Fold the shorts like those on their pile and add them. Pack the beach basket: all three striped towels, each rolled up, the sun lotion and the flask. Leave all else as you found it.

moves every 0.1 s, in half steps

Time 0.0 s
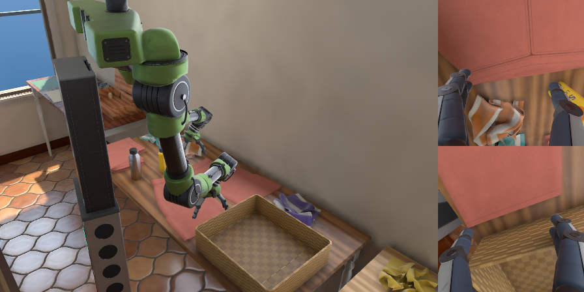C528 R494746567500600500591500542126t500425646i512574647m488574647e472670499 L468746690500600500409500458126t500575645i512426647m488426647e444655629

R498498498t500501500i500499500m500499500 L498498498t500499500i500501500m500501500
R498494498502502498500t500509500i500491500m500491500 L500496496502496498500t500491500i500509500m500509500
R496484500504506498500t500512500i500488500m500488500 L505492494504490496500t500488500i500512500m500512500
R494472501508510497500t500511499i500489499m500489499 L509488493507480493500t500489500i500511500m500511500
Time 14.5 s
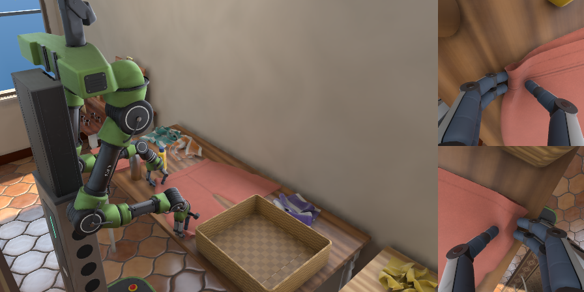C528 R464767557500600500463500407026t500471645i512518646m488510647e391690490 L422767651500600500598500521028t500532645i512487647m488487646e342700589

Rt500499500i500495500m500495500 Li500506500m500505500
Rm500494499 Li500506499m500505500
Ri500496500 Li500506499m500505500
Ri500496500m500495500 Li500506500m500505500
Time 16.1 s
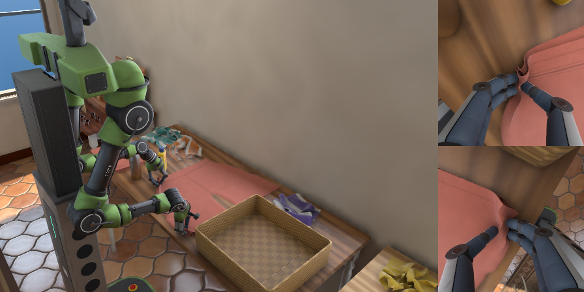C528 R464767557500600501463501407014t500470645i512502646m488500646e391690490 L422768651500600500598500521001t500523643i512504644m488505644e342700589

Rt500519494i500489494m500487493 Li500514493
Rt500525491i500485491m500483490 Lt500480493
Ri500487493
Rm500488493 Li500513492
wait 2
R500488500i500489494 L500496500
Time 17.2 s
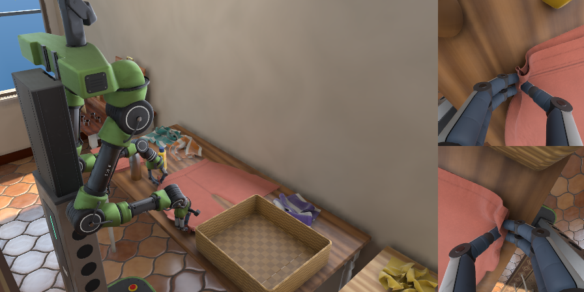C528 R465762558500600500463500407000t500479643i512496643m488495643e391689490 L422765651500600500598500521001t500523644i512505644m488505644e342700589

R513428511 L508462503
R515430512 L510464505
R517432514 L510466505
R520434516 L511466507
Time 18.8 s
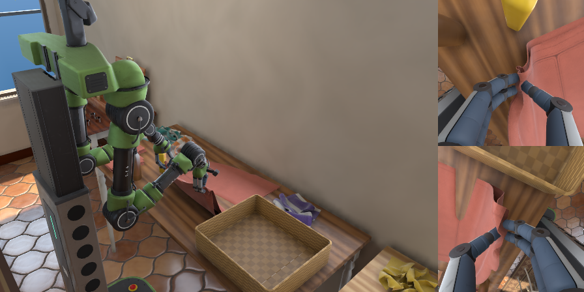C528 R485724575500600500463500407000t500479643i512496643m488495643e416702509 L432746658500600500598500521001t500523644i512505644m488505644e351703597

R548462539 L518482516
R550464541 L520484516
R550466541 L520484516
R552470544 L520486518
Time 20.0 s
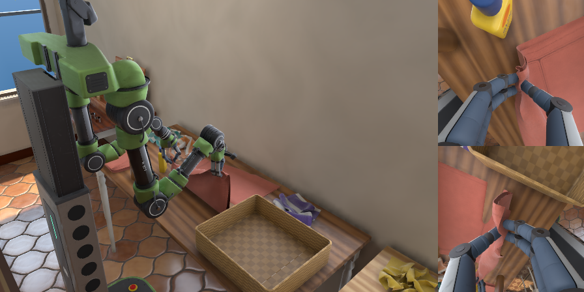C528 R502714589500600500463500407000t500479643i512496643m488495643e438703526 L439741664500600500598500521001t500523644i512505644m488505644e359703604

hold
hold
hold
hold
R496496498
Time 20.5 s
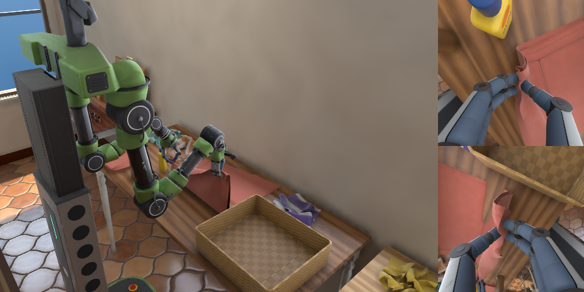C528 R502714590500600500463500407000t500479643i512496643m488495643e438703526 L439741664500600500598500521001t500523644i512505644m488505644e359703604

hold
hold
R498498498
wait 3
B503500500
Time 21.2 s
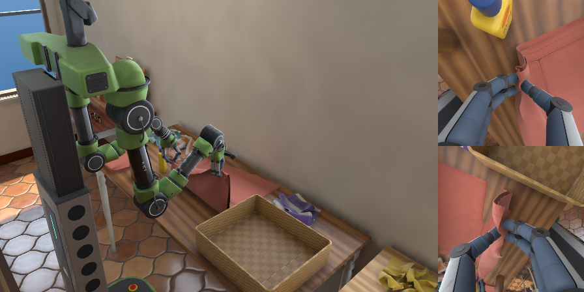C528 R502714589500600500463500407000t500479643i512496643m488495643e438703526 L439741664500600500598500521001t500523644i512505644m488505644e359703604

B512500500
B525500500
B538501500
B548501500
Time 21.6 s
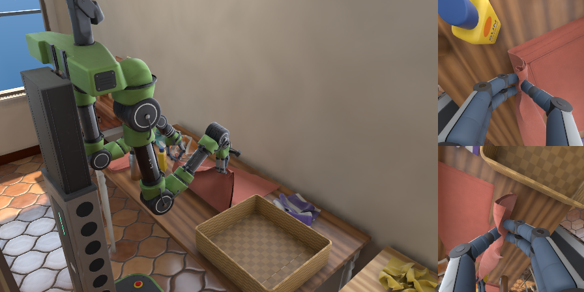C528 R510713596500600501463501407000t500479643i512496643m488495643e445703532 L447741671500600500598500521001t500523644i512504644m488505644e366703610

B553501500
B554500500
B550500500
R495496493 B543500500
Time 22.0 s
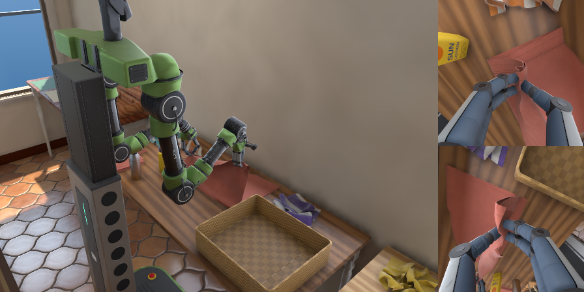C528 R528714611500600500463500407000t500479643i512496643m488495643e462703546 L465742686499600500598501521001t500522644i512504644m488505644e382703624

B532500500
B519500500
hold
hold
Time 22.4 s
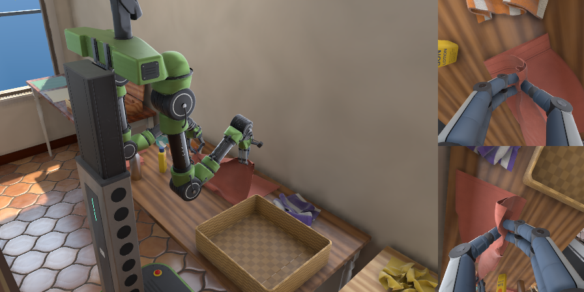C528 R533714616500600500463500407000t500479643i512496643m488495643e468703552 L470742690499600500598501521001t500523644i512504644m488505644e389703630

hold
hold
hold
hold
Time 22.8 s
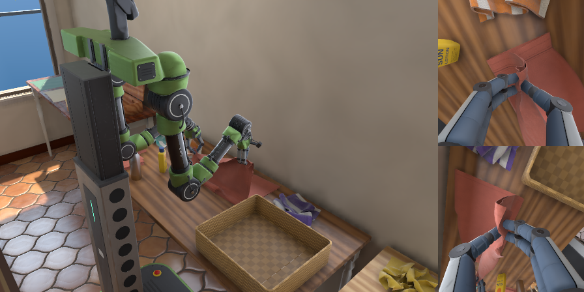C528 R532714615500600500463500407000t500479643i512496643m488495643e468703552 L469741690500600500598500521001t500523644i512504644m488505644e389703630

hold
hold
hold
hold
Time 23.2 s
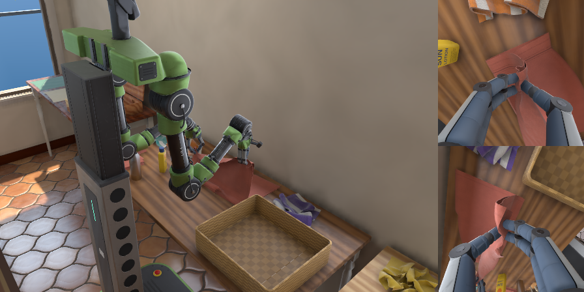C528 R532714615500600500463500407000t500479643i512496643m488495643e468703552 L469741690500600500598500521001t500523644i512504644m488505644e389703630

hold
hold
hold
hold
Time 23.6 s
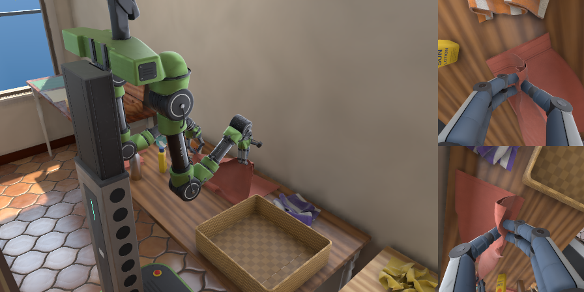C528 R532714615500600500463500407000t500479643i512496643m488495643e468703552 L470741690500600500598500521001t500523644i512504644m488505644e389703630

hold
R506502505500502500500 L500500500500498500500
R515510514500504500500 L504504504500496500500
R530520525500506500500 L509510509500494500500
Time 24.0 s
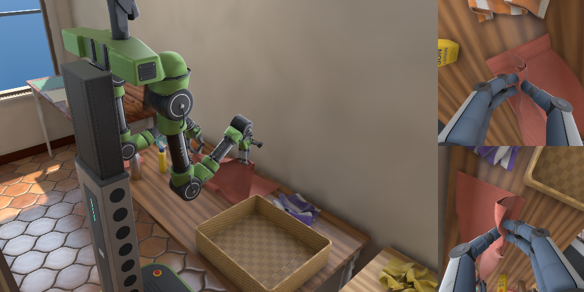C528 R534715616500600500462500408000t500479643i512496643m488495643e469703553 L470742690500600500598500522001t500523644i512504644m488505644e389703630

R539528534500508500500 L513514513500492500500
R544532539500510500500 L514516516500492500500
R544534539500510498500 L514516516500490498500
R544536537500510498500 L514516516502490498500
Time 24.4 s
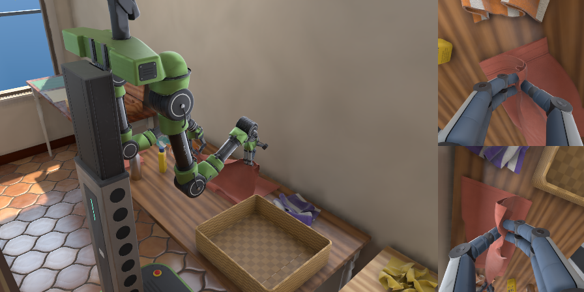C528 R540719622499600500458499409000t500479643i512496643m488495643e473702556 L472744693500600499597501526001t500522644i512504644m488505644e391703632

R542538537502510498500 L515516514502490498500
R542540537502510498500 L515518514502490500500
R540542536500510498500 L515518514500490500500
R539544534500510498500 L513520513500490500500
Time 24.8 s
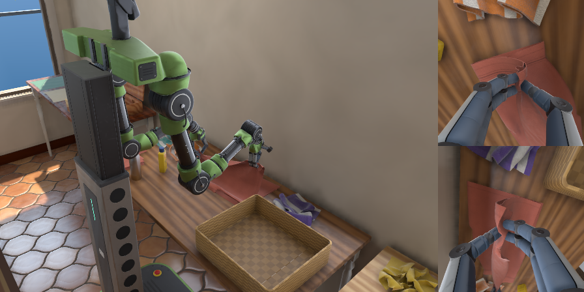C528 R548727629500600500452500412000t500479643i512495643m488495643e477701560 L475748695500600500595500532000t500522644i512504644m488505644e393703633

R539544532500510500500 L513520513500490500500
R537546530500510500500t500518494 L513520511500490498500
R535546530502510500500 L513520511500490498500
R533548530500508498500 L513520511502492498500
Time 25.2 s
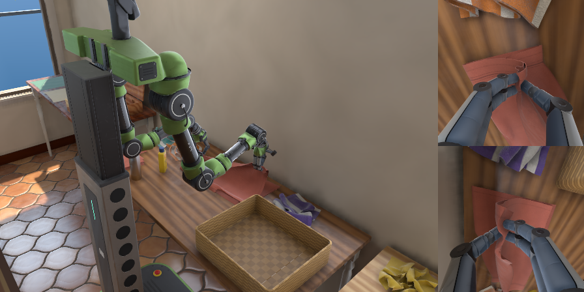C528 R554735634499600500447499415000t500480643i512496643m488495644e481699564 L477751697500600500593500537000t500522644i512504644m488505644e395703635

R531548527500508498500t500518493i500488493 L513520511502492500500
R531550527500508498500 L513522511500492500500
R530554525502508498500 L511522511500492500500
R530556525502508498500 L511524511500490500500
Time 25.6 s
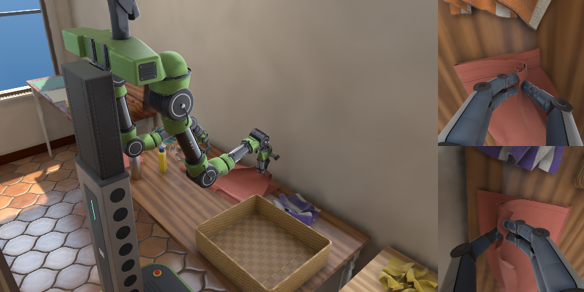C528 R560744639500600500443500418000t500480643i512496643m488495644e485697567 L480755700500600500591500541000t500522644i512504644m488505644e397703637

R530558525500508500500 L511522511500490500500
R528558523500508500500 L511522511500492500500
R528558523500508500500 L511524511502492500500
R524560521500506498500 L509526511502492500500
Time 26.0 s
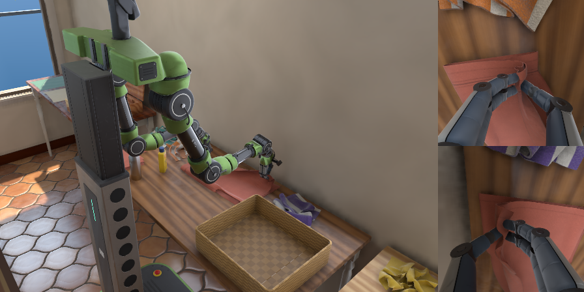C528 R565754643499600500440499420000t500480643i512496643m488495644e489695571 L482759701500600500589500546000t500522644i512504644m488505644e399702638

R522560520500506498500 L509526509502492500500
R518554516502506498500 L507522507500492498500
R515542512 L506516505500494498500
R509524507502504498500 L504510502
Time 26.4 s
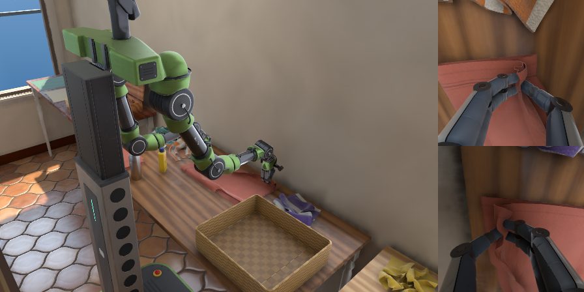C528 R568762646500600500438500422000t500480643i512496643m488495644e493693575 L483763703500600500587500549000t500522644i512504644m488505644e400702639

hold
R500502500
hold
hold
L498498500
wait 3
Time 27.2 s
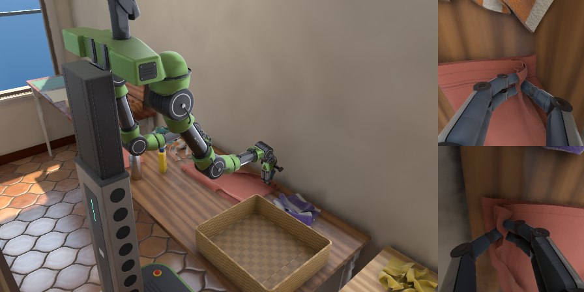C528 R568763646500600500437500422000t500480643i512496643m488495644e493692575 L484763703500600500587500550000t500522644i512504644m488505644e401702639

hold
R496498496 L496498498
R495500493 L494500495
R491500489 L490500495
R487500487500498500500 L489502493500502500500
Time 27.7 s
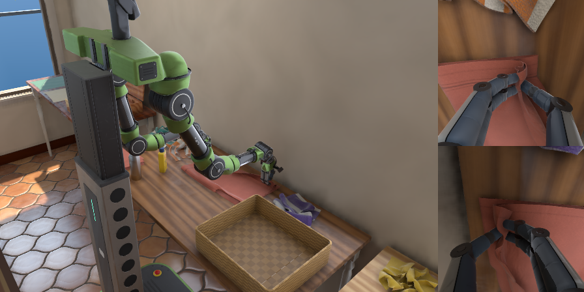C528 R567763645500600500437500422000t500480643i512496643m488495644e493693575 L483763702500600500587500550000t500522644i512504644m488505644e400702639

R485500486 L487502493
R485502486 L487502493500504500500
R485502486 L487502493
R486502484 L487502493500504500500
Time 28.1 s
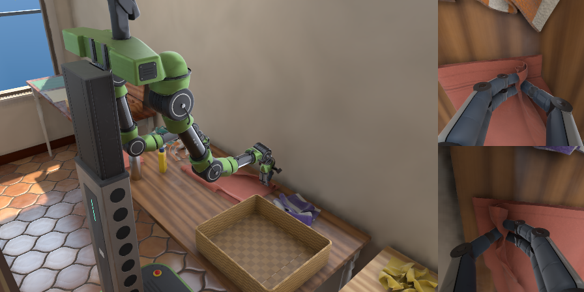C528 R565764643500600500438501422000t500480643i512495643m488495644e490694572 L481764701501600500588500548000t500522644i512504644m488505644e399702638

R487502487500498500500 L489502493
R489502489 L490500495
hold
L496500498
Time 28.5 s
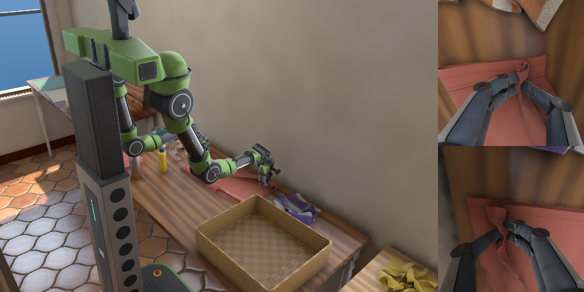C528 R564764642500600501439501421000t500480643i512495643m488495644e489695571 L480764701500600500588500547000t500522644i512504644m488505644e398703637

hold
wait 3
Rt500516494i500490495m500489494 Lt500481493i500511493m500510494
Rt500507498i500506500m500505500 Lt500491497i500495499m500494500
Rt500493501i500523503m500521502 Lt500505501i500480502m500474503
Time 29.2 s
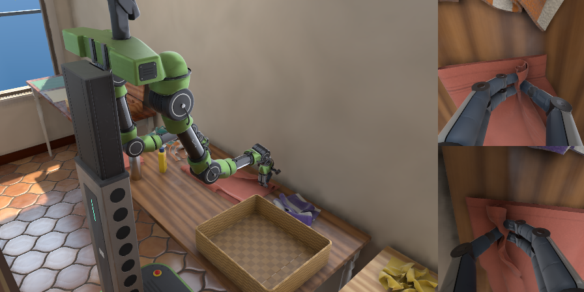C528 R564764642500600500439500421000t500480643i512496644m488496644e489695571 L480764700500600500588500547001t500522643i512503644m488504644e398703637

Rt500486502i500536503m500534502 Lt500512502i500467502m500469503
Rt500484503i500531503m500530502 L498498500t500515503i500471502m500473502
Rt500491502m500521501 Lt500513501i500479500m500481500
Lt500505500i500490500
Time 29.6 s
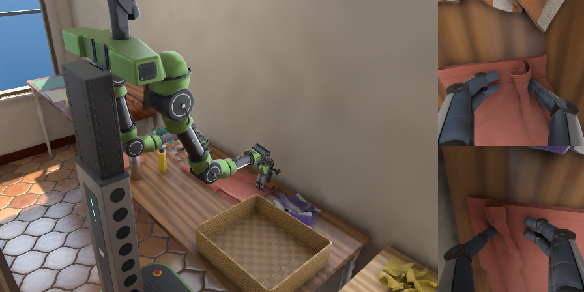C528 R564764642500600500439500421048t500466646i512531647m488531647e489695571 L480764701500600500588500547049t500536646i512470646m488471647e398703637

Rm500504500 Lt500500499
Lt500498500
Lt500498500
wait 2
R500496500502500496500 L502496502504502496500
R504492502507498491500 L506494505509502493500
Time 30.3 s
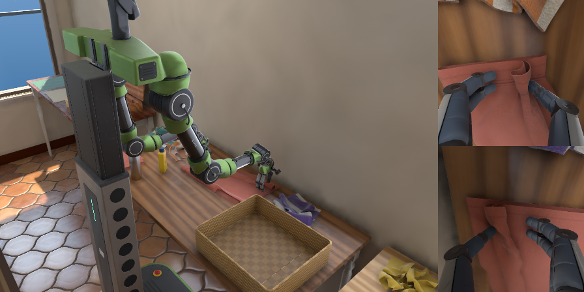C528 R564764642500600500439500421050t500466646i512533647m488533647e488695571 L480764701500600500588500547050t500534645i512467646m488467646e398703637

R507490507512496485500 L511490509514504485500
R513486511516494480500 L517488512518506480500
R517486514519494476500 L518488516521508476500
R519488514519494474500 L522488518521506476500
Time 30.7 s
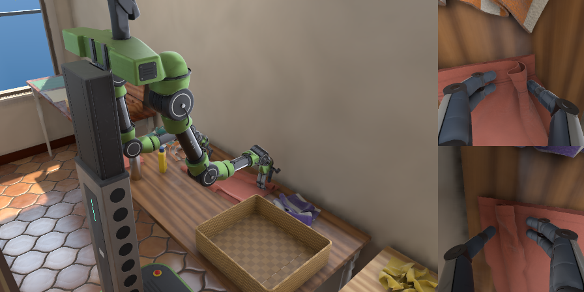C528 R565763643508599507441510420050t500466646i512533647m488533647e486697568 L482763702508599507589489544050t500534645i512467647m488467646e395703635

R520492516516496480500 L524492521516504482500
R524494519512496485500 L528494523511502487500
R528496523509498491500 L531496525507502493500
R530496525507500493500 L533496528
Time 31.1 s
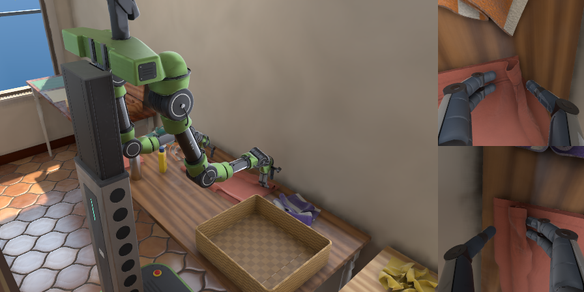C528 R570762647519597516445524420050t500466646i512533647m488533647e485697568 L487762707519597516588476541050t500534645i512467647m488467646e395703635

R530496525505500494500 L533496528502500496500
R528494523505500494500 L531494527
R522494518505498494500 L528494523502500496500
R517492514 L524492521502502498500
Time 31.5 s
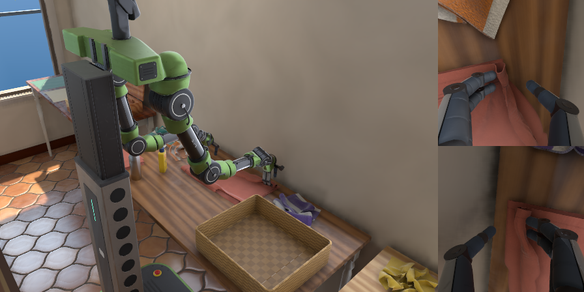C528 R574761651522596518446528421050t500466646i512533647m488533647e489695571 L492761711520596517588474540050t500534645i512467647m488467646e400702639

R509486509500496496500 L520486516502506498500
R505478507500492496500 L519478514502508500500
R504466504498490496500 L517468510504510502500
R502460504498490498500 L515460506504510502500
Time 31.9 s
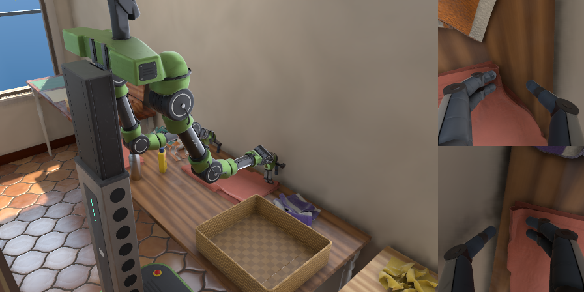C528 R576758653524595520449530419050t500466646i512533647m488533647e490695571 L496758714521596517589474537051t500534645i512467647m488467646e403701642

R500460502498492498500 L512460501502510502500
R498468502498492500500 L508466499502508500500
R498478500 L504478500
hold
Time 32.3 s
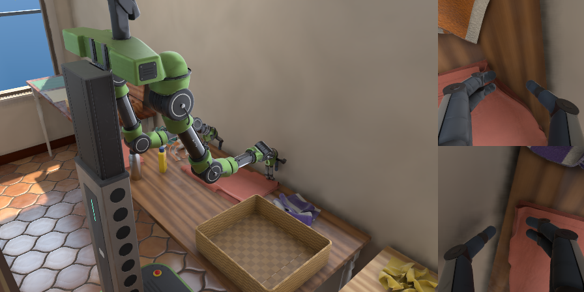C528 R577753653523595520453529416050t500466646i512533647m488533647e490695571 L498753715521596518591474532051t500534645i512467647m488467646e404701643

hold
hold
hold
R484494496498496500500t500492500i500508500m500508500 L500492480500506502500t500509500i500491500m500491500
R466488494496492502500t500484500i500516500m500516500 L500486458499512506500t500517500i500483500m500483500
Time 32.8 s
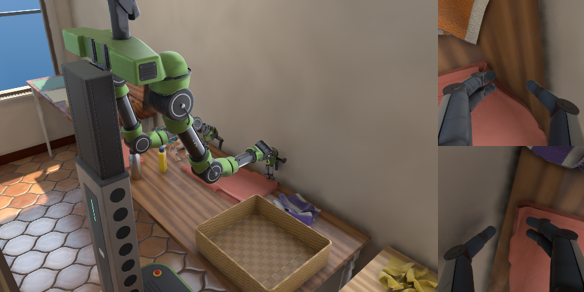C528 R577753653523595520454529416051t500465646i512533647m488533647e490695571 L498753715521596518591474532051t500535645i512467647m488467646e404701643

R442480496492484503500t500482500i500519500m500519500 L502480428497520510500t500518500i500482500m500482500
R430476497487478505500i500513499 L500476407497528514500
R429478507485470504500 L501480396497534514500
R440484516488466503500 L501484396497540514500
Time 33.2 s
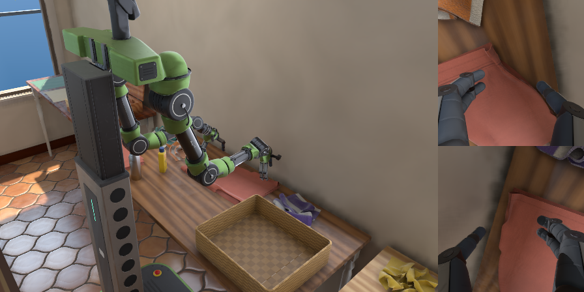C528 R567749653520597516463523410088t500447646i512552647m488552647e485697569 L499749701517597514596480519088t500553645i512448647m488448647e402702639

R449490525488462503500 L503492398497542514500
R455492529490460503500 L503494400495544514500
R459494530490458503500 L502494402495544514500
R461496530490458503500 L500494401495544512500
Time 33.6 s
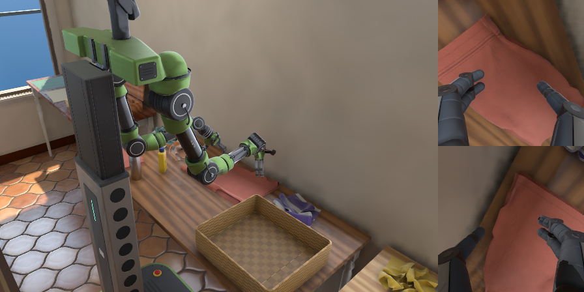C528 R560748657516598514480517403089t500446646i512553647m488553647e486696571 L499748687513599509599487498089t500554645i512448647m488448646e400702637

R461494530490458501500 L500494405495544512500
R461494530490458501500 L502496408495544512500
R463496530490458501500 L503498414495544512500
R464496534490458503500 L507498418495544512500
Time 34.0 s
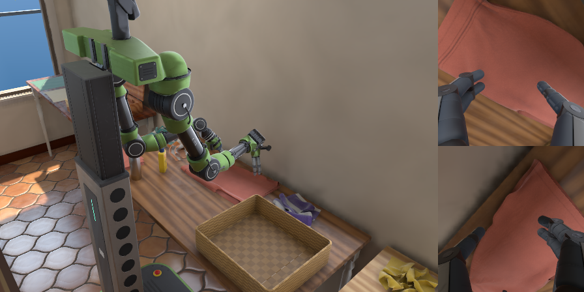C528 R553748662512599511507510401089t500446646i512553647m488553647e488694575 L499748670507600504596494471089t500554645i512448647m488448646e401702635

R464498534490458503500 L510498423495544512500
R466498537490460503500 L514498427495544512500
R466508535490460503500 L515508433497544510500
R468522539492460503500 L516522439497544506500
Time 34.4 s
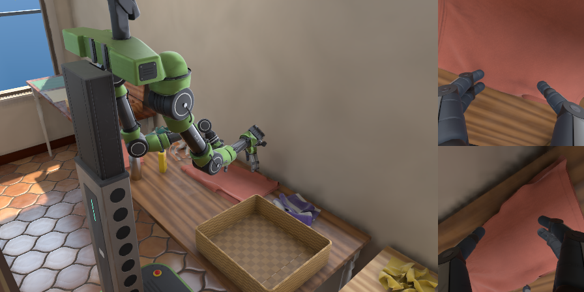C528 R548748667509599508527505404089t500446646i512553647m488553647e491690582 L501748659502600501587499451089t500554645i512448647m488448646e405702636

R468544539492460503500 L516546443498546502500
R470562539494460503500 L517562452498544500500
R472564533494466503500 L514566459498538500500
R479558526496472504500 L513558469500530500500
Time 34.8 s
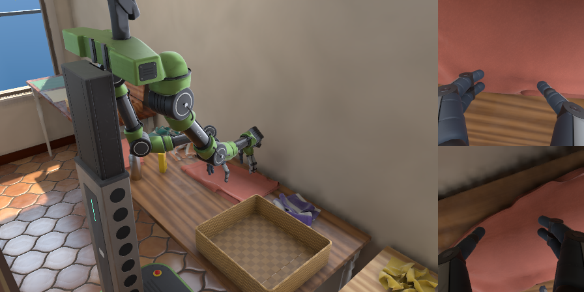C528 R542757675505600504550501413089t500446646i512553647m488553647e495684590 L504757649500600500570500429089t500554645i512448647m488448646e409701636

R486546515 L508546481500518500500
R491536505 L501538490500510500500
R494528499 L498528496
R498520498 L498522498
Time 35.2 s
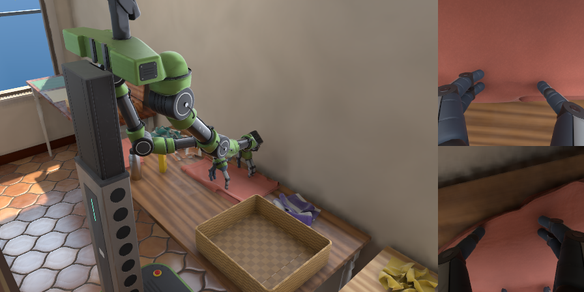C528 R541764676504600503556500417089t500446646i512553647m488553647e498680595 L505764647500600500564500423089t500554645i512448647m488448646e411700636

R498514498 L498516500
R498510498 L500512500
hold
Rt500499499
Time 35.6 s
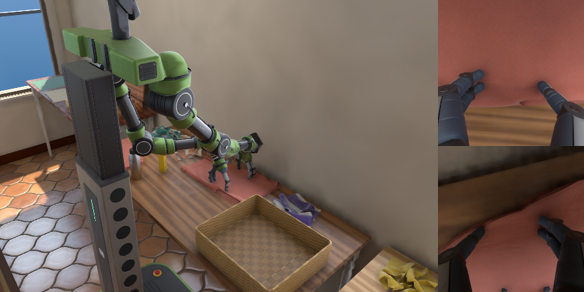C528 R541766676504600503556501417089t500446646i512553647m488553647e499678596 L505766647500600500564500423089t500554645i512448647m488448646e411700636

R498500498
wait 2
Li500499500
R498500500 L498500500
R498502500 L498504500
R498504498
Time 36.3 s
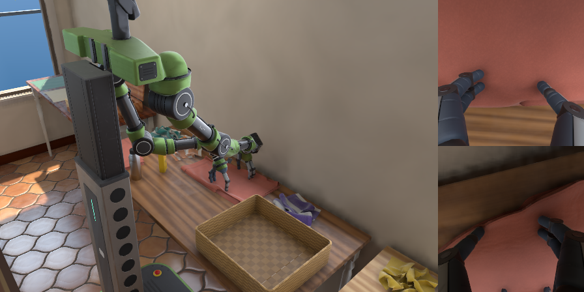C528 R541766677504600503556501417090t500446645i512553646m488553647e499678597 L505766647500600500564500423089t500554645i512447647m488448646e412700636

hold
R498502498t500500501 Lm500499500
hold
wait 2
Rt500503500i500495500m500496500 Lt500496500i500504500m500504500
